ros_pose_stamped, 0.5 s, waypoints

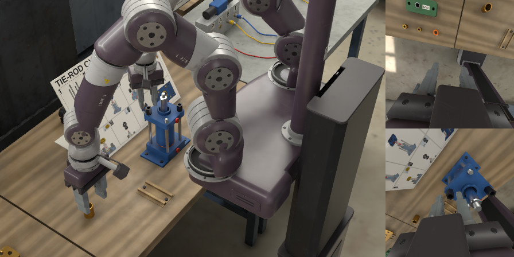R 447 -50 201, -1 0 -100, -62 -78 1, 28. L 256 386 302, 0 0 -100, 0 -100 0, 46. Base. Camera -432 974 1321, 42 -60 -67, -82 -57 0
right_pose: {position: {x: 0.4469, y: -0.0497, z: 0.2015}, orientation: {x: 0.944, y: -0.330, z: -0.004, w: 0.002}}
right_gripper: {position: 0.0280}
left_pose: {position: {x: 0.2558, y: 0.3859, z: 0.3023}, orientation: {x: -1.000, y: 0.001, z: -0.002, w: 0.002}}
left_gripper: {position: 0.0460}
base: {forward: 0.0000, left: 0.0000, turn_left: 0.000}

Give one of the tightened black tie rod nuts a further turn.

right_pose: {position: {x: 0.4461, y: -0.0497, z: 0.1737}, orientation: {x: 0.944, y: -0.330, z: -0.003, w: 0.002}}
left_pose: {position: {x: 0.2555, y: 0.3858, z: 0.3024}, orientation: {x: -1.000, y: 0.001, z: -0.002, w: 0.002}}
base: {forward: -0.0001, left: -0.0002, turn_left: 0.000}
